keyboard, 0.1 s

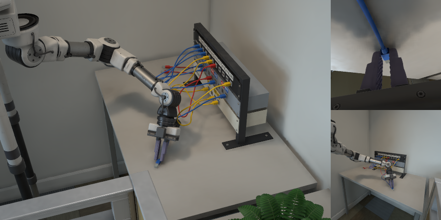R -66 1091 1221, -21 81 -54, 93 0 -36, 12. Base. Camera 1111, -2 58 81, 100 4 0

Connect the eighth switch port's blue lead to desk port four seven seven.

> x12
